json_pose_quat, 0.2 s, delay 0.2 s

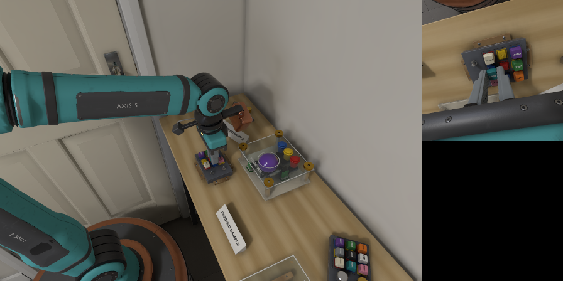R 477 -42 53, 0 0 -100, 22 98 0, 16. Camera 212 -483 632, 36 61 -70, 82 -57 -7
{"arm": {"position": [0.477, -0.042, 0.053], "rotation": [0.001, 0.109, 0.994, 0.000], "gripper": 0.016}}

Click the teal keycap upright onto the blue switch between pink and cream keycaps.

{"arm": {"position": [0.478, -0.042, 0.048], "gripper": 0.000}}
